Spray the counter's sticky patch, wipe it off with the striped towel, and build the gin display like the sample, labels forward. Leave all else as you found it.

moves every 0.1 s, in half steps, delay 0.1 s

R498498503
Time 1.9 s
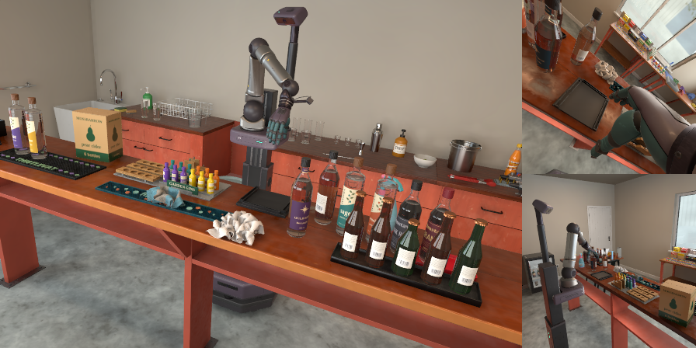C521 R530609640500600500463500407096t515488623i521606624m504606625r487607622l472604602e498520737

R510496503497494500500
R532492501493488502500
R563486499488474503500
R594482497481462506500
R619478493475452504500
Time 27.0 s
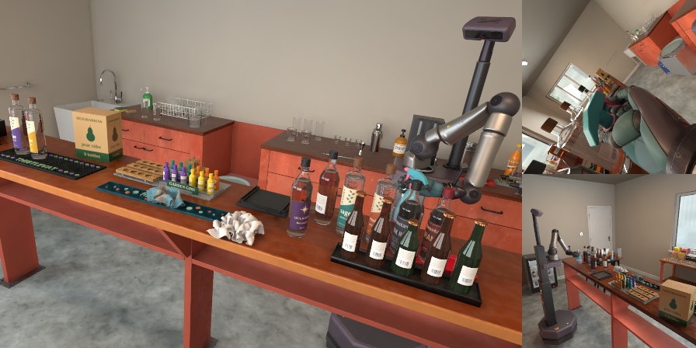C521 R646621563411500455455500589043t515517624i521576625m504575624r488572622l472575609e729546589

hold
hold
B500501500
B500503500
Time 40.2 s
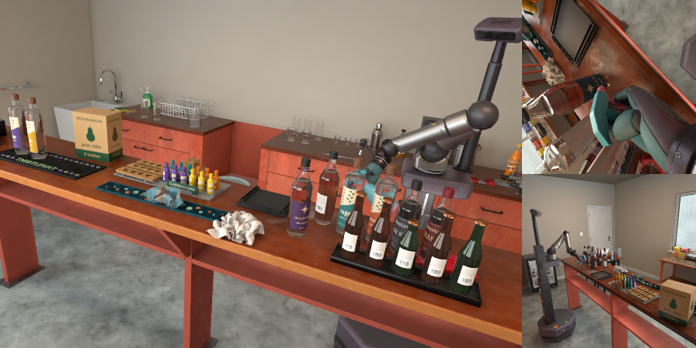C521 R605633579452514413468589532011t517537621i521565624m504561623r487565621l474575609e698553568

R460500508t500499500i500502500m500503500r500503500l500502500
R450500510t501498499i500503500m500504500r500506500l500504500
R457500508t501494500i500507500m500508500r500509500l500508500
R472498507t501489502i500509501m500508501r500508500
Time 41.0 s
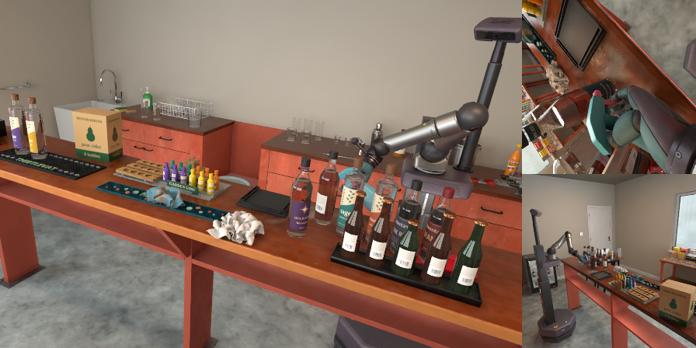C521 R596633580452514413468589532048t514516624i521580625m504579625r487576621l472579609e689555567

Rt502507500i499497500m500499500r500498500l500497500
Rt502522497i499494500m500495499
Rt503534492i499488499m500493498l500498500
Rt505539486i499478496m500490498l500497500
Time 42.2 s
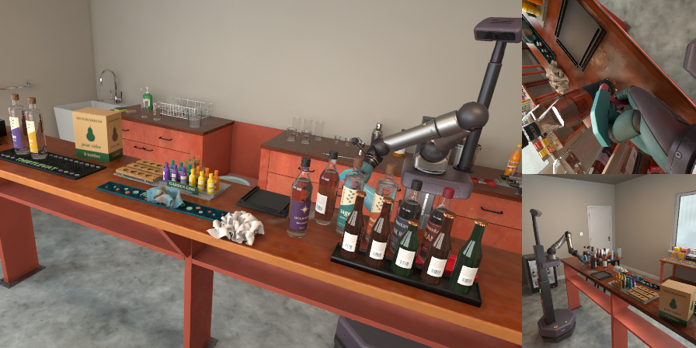C521 R597633580452514413468589532010t517538620i521564622m505562621r487569621l473574608e689555567

hold
Rt498526488i500488497
hold
R502498501t498521491i500491498l500495500
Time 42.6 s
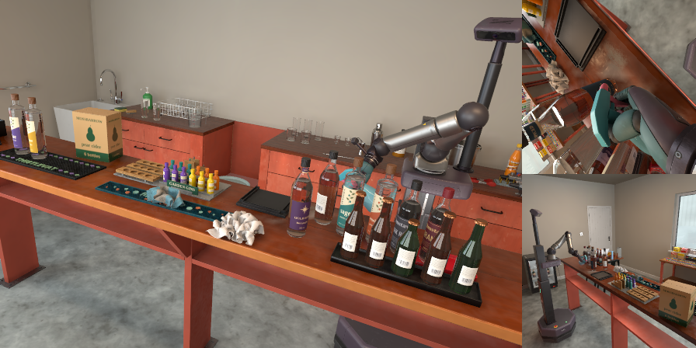C521 R597633580452514413468589532008t517538620i521563622m505560622r487567621l473574608e689555567

R510494497502504507500t499508497i500496499l500498500
R520486493505508516500t501499500i500501500m500501500r500501500l500501500
R538478486512514531500t501497500i500502500m500503500r500503500l500503500
R553468479516520542500t501499500i500502500m500503500r500505500l500504500
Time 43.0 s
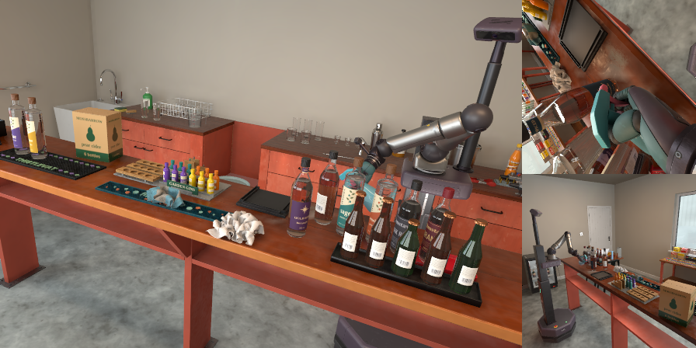C521 R599631579448512415462586535017t516533621i521566623m505563622r487568621l473575608e697556565

R565462476524524552500l500502500
R570460472529528556500r500502500l500499500
R573462472533528556500e754666526
R571464471536530556500t502505499e741680560
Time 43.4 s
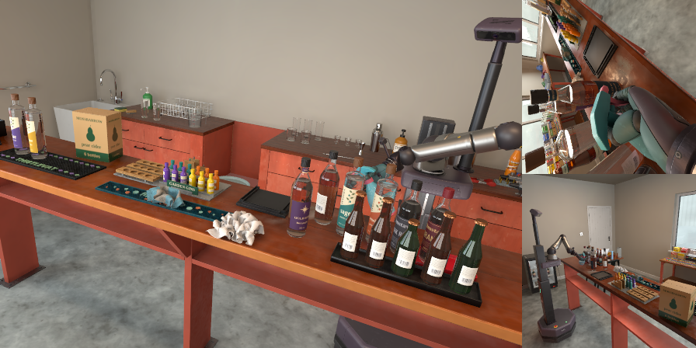C521 R609625574434507425445564554022t516530622i521568623m505566622r487572621l473576608e734574563

R571470471540528554500m500497499e702668586
R570478469542528551500t502506498i499499500m500496499
R566490471543528546500t502507498i499498500
R561500475543526539500m500496499
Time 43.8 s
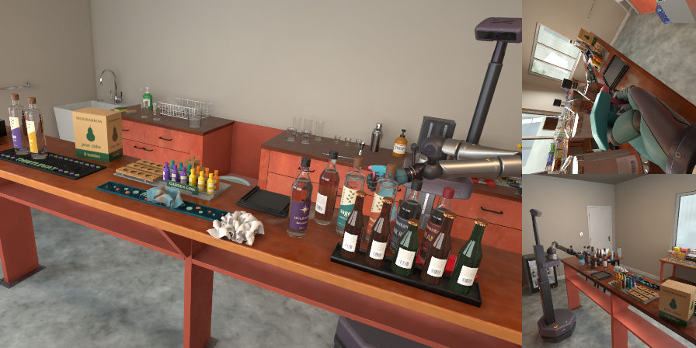C521 R620622570422502437441531574021t517531621i521568623m505566622r487572621l473576608e764600577

R546510482535520530500t502507498m500496499
R531518488526514519500t502508498m500496499
R515516496i500497499m500496499
R506510499t501509498
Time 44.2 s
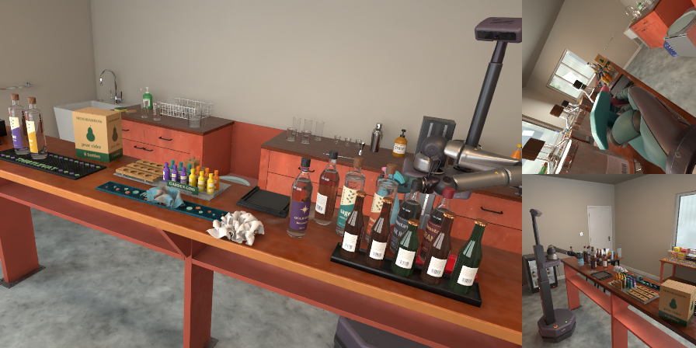C521 R627624567416500445446510583020t518532621i521568623m505565622r487572621l473576608e770608585

Rm500496499
R498500503500500500500m500496500
Rt500509498
Rt500509498
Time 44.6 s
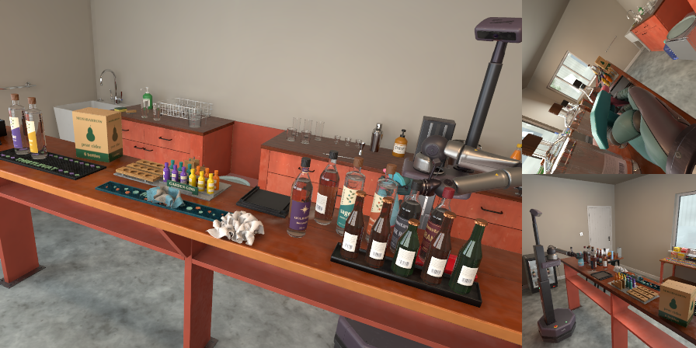C521 R627624567416500446446509584018t518533621i521567623m505565622r487572621l473576608e770609585

Rt500509498i501497500
Rt500509498
hold
Rt500509498
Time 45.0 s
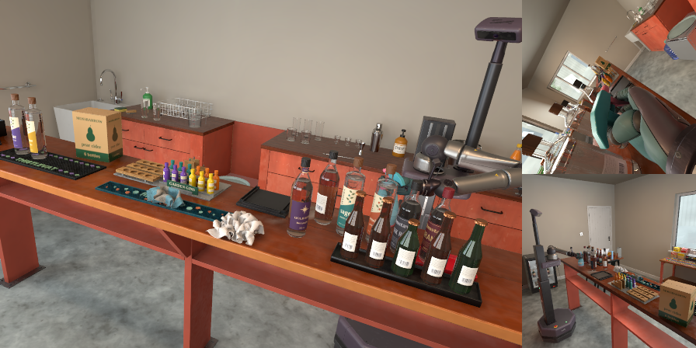C521 R627624567416500446446509584017t517533621i522567623m505564622r487572621l473576608e770609585

R500504503
R499512502497500500500m500496499
R499520502496500499500t501509497
R498522499496500499500i499497499
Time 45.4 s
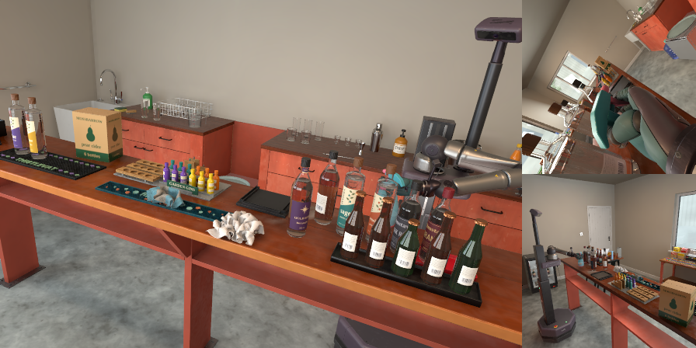C521 R627626567416499446446510583017t517533621i522567623m505564622r487572621l473576608e770611585

R497520500496500499500m500496498
R499516502
R499512502t501509498i500498500
R500510503i500498500
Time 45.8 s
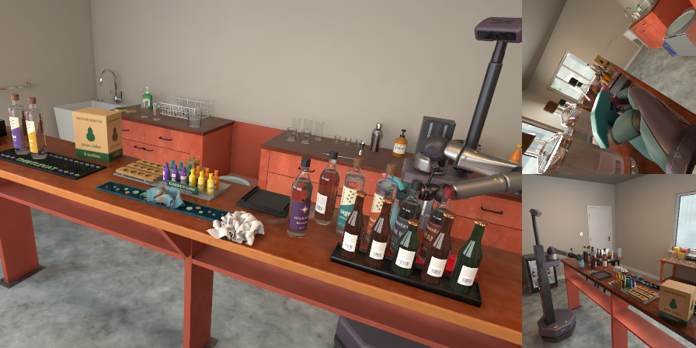C521 R627629566416498446446511583016t517534621i521567623m505563621r487572621l473576608e770613585

Rm500498500
hold
R498500503
Rm500498500
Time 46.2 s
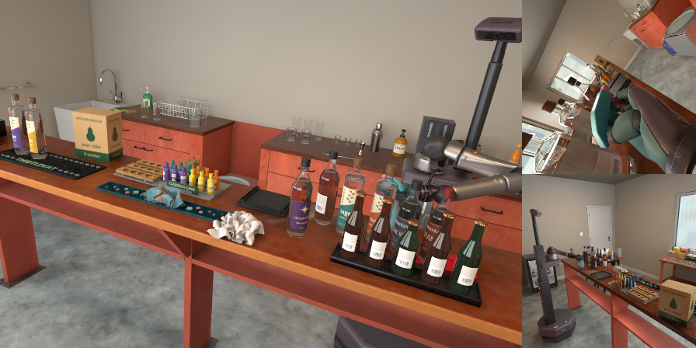C521 R627630566416498446446511583016t518534621i521567623m505563621r487572621l473576608e770614585

Rt500508497
Rm500499500
hold
hold
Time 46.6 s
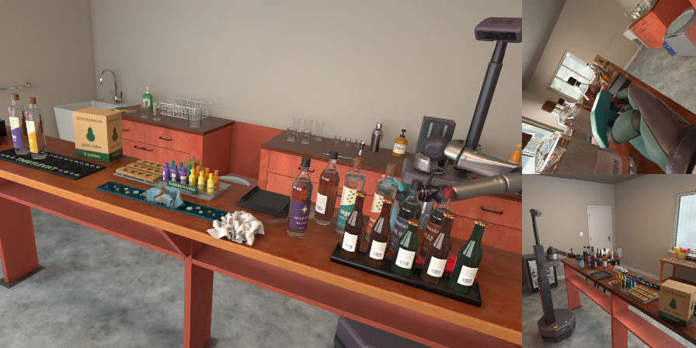C521 R627630566416498446446511583016t518534621i521567623m505564622r487572621l473576608e770614585

hold
R496500502
hold
Rt499507498
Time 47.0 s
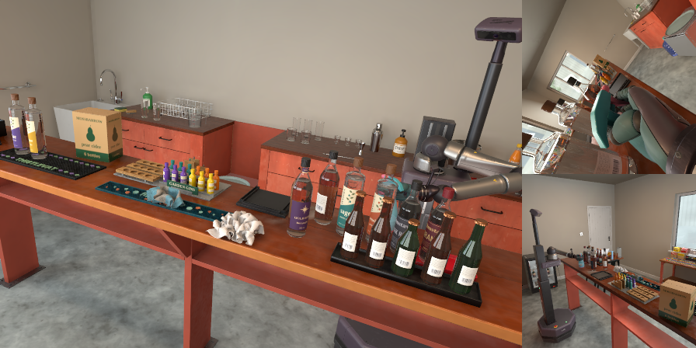C521 R626630566416498446446511583017t518534621i521567623m505565622r487572621l473576608e770614585

R499500502
hold
Rm500497499
Rt498497501i500506501m500507501r500507500l500506500
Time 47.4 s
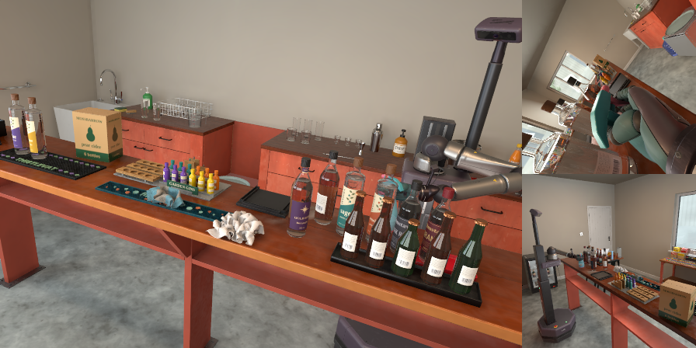C521 R627630566416498446446511583017t518534621i521567623m505565622r487572621l473576608e770614585

R499502504502500501500t497483504i500518503m500518503r500514500l500512501
R499502504503500502500t496477504i500522502m499522503
R501506506506500502500t497477502i500521501m499519502l500505500
R502506507508500503500t497481500i500506500m499509501l499501500
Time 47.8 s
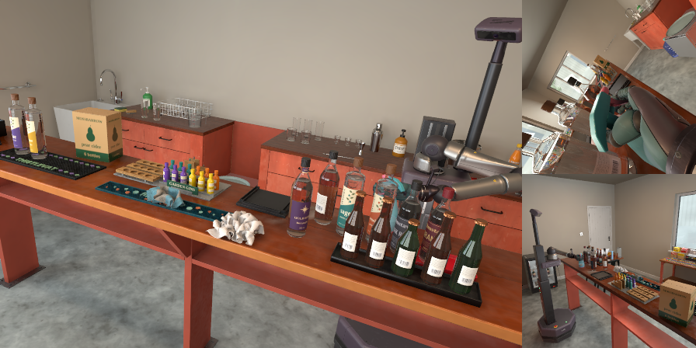C521 R627631567416499445446509583060t515513625i521589626m504586625r487585621l473587609e770615585

R503506510511500505500t499489499i500496500m500499500
R505506511511500505500t501499500
R503506510511502505500t502504500
R503506510508502503500t501505500
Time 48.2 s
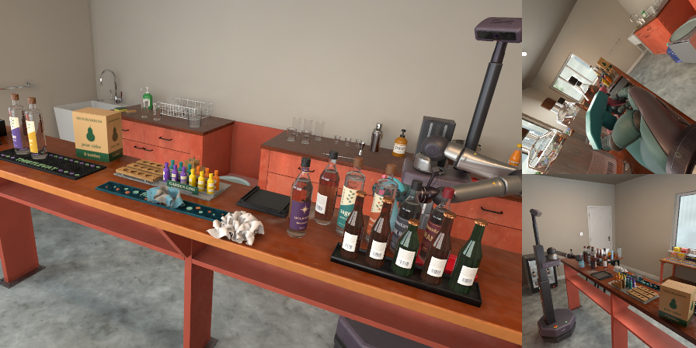C521 R627632568416500446446503584065t514505624i521586626m504586625r487585621l472588609e771618587

hold
R499500504503500500500
Rt500501500
hold
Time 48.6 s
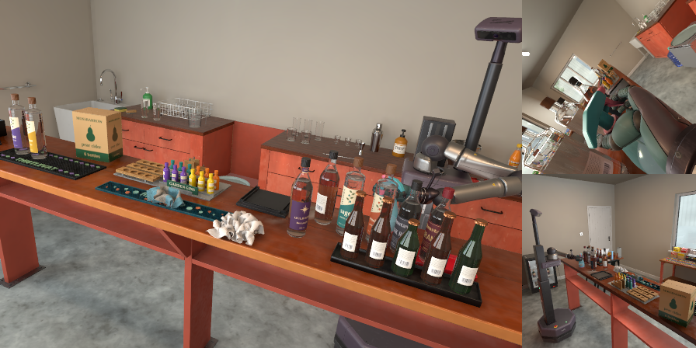C521 R628632568416501446446500584062t515508624i521585626m504586625r487585621l472588609e771618587

hold
hold
Re500492497
Re499478492
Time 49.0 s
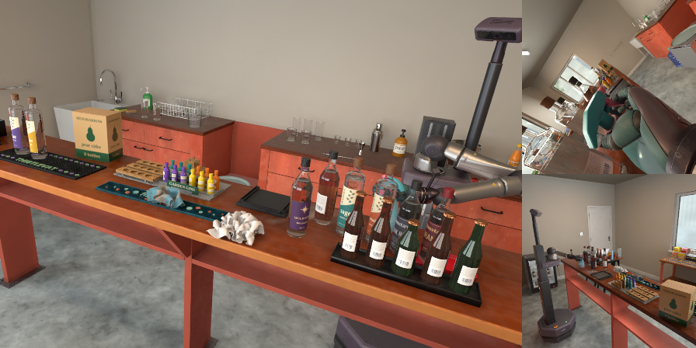C521 R628632568416501446446500584062t515508624i521585626m504586625r487585621l472588609e771618587

Re493466485
Re493456482
Re491452481
Re488446479
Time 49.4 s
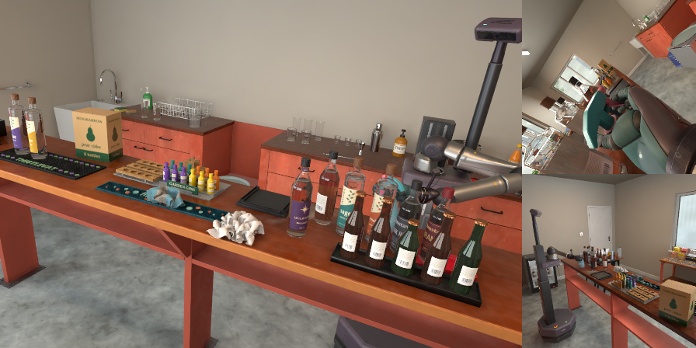C521 R628632568416501446446500584062t515508624i521585626m504586625r487585621l472588609e770612584

Rt500488500i500512500m500512500r500512500l501508497e487448478
R500500503t500480499i500519499m500520500r500520500l501513495e489460485
Rl500513495e495476494
Ri500509499l499509496
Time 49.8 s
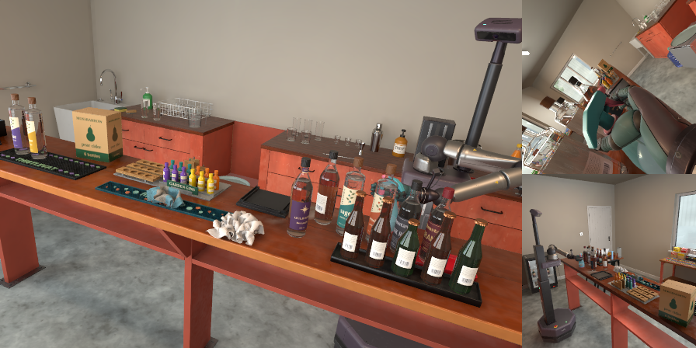C521 R628632568416501446446500584096t515491624i521603625m504603626r487603622l473600605e768605582

hold
hold
hold
hold
hold
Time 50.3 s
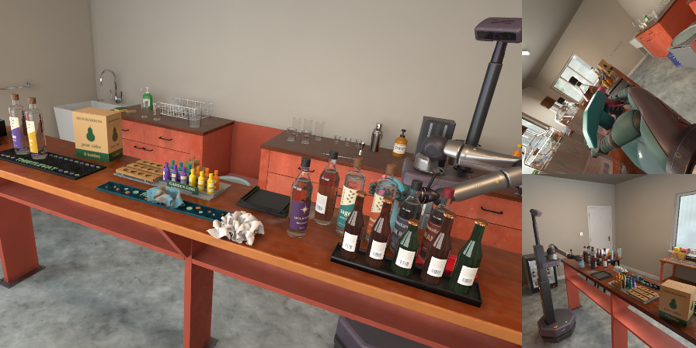C521 R628632568416501446446500584096t515488623i521603625m504605625r487605621l472604603e768604582

hold
R507500510
R525500521
R552500538
R578498552
R586492558
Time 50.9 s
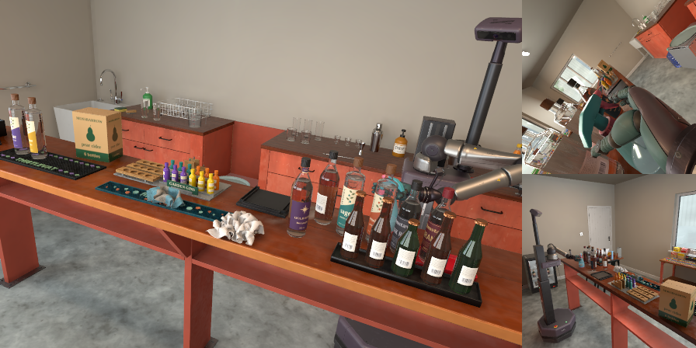C521 R635632573416501446446500584096t515488623i521603625m504605625r487605621l472604603e773600588

R576482551
R551456532
R524420508
R502386487
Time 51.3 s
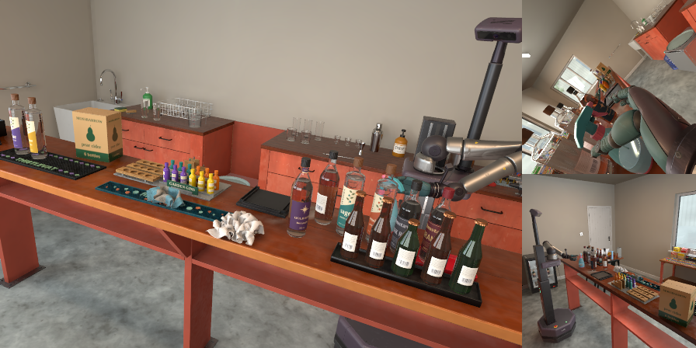C521 R645626579416501446446500584096t515488623i521603625m504605625r487605621l472604603e778586600

R489362472e481384546
R480356463e474388543
R476358455
R474376454
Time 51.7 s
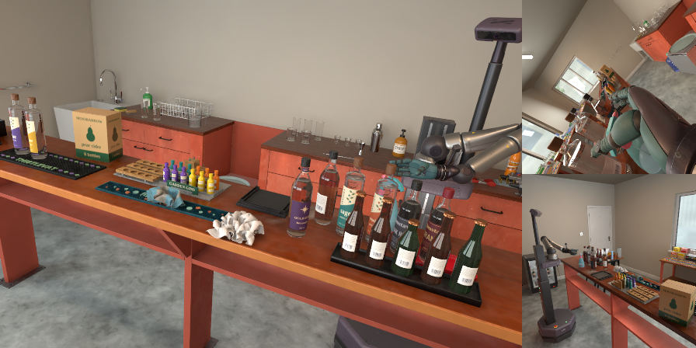C521 R643604573416502446446501584096t515488623i521603625m504605625r487605621l472604603e773566607

R476400458
R483432470
R490462483
hold
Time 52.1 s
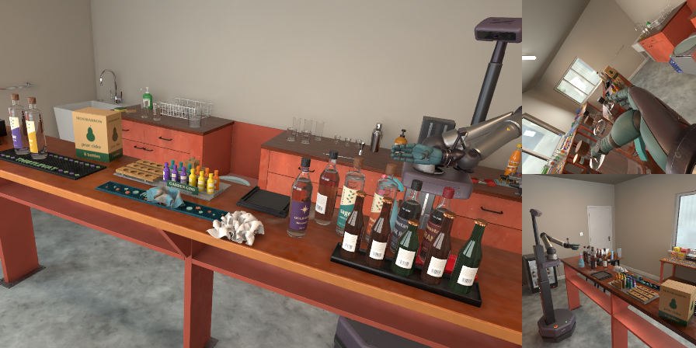C521 R640591567416501446446500584096t515488623i521603625m504605625r487605621l472604603e769557609

hold
hold
hold
hold
B500496500
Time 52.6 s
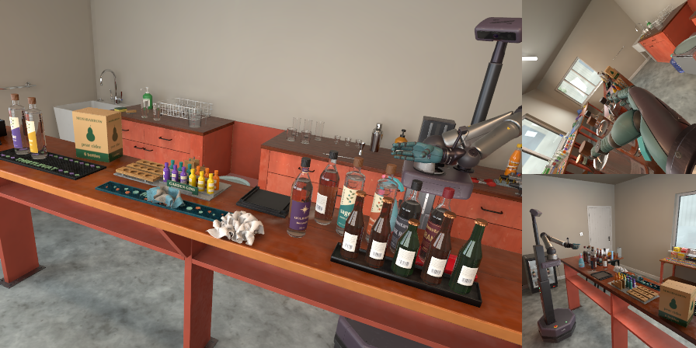C521 R640590567416501446446500584096t515488623i521603625m504605625r487605621l472604603e769557609

B500490500
B499481500
B499473500
B499465500
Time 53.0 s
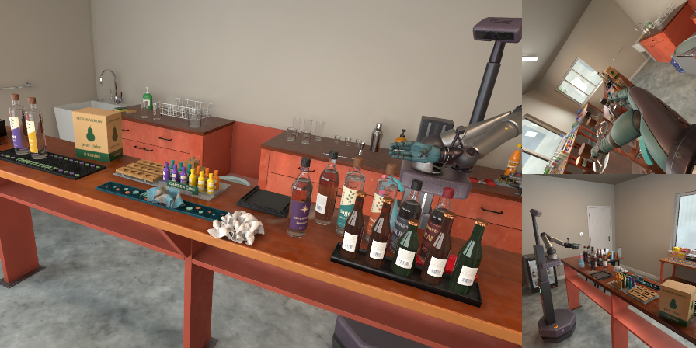C521 R636590569416501446446500584096t515488623i521603625m504605625r487605621l472604603e763557612

B499459500
B499452500
B499446499
B499441499
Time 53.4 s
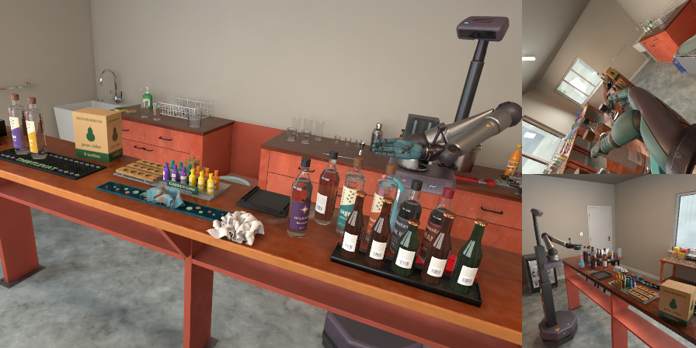C521 R620590576416501446446500584096t515488623i521603625m504605625r487605621l472604603e745557619

B498437500
B498433500
B498429500
B498427499
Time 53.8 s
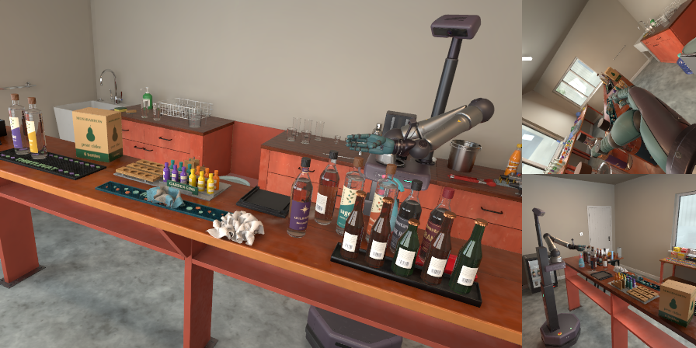C521 R595590587416501446446500584096t515488623i521603625m504605625r487605621l472604603e720557630

B498425500
B498425499
B498425500
B498426499
